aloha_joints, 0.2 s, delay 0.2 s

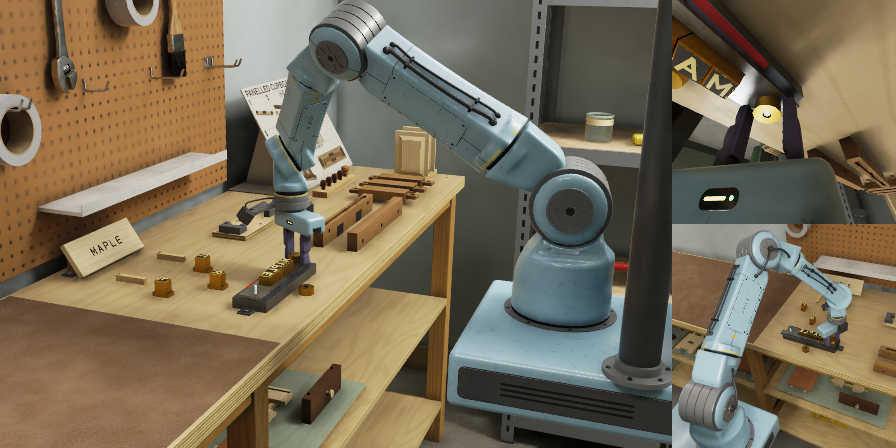R joints -7 53 -35 99 30 49 56, 573 -153 38, 0 -1 -100, 87 -50 0, 35. Torso joints 538. Base. Camera -49 1279 551, 33 -90 -28, -94 -35 1
[-0.120, 0.923, -0.619, 1.728, 0.515, 0.863, 0.983, 0.49, 0.538, 0.000, 0.000, 0.000]

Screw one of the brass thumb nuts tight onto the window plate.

[0.021, 0.845, -0.355, 1.750, 0.277, 0.723, 0.323, 0.49, 0.538, 0.000, 0.000, 0.000]
